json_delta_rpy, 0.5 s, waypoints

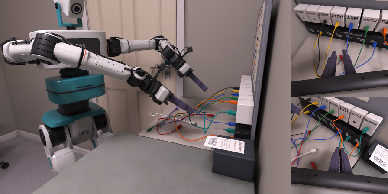R 599 225 927, 47 67 -57, 82 -57 0, 4. L 516 468 962, 51 49 -71, 69 -72 0, 20. Base. Camera 1013 -391 1193, -71 64 -27, 68 73 -4

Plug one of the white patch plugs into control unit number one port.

{"right": {"position": {"x": 0.5, "y": 0.1, "z": 0.5}, "grip": 0.00}, "left": {"position": {"x": -75.1, "y": -7.2, "z": -67.3}, "rotation": {"roll": -2.7, "pitch": 2.4, "yaw": 33.5}}}
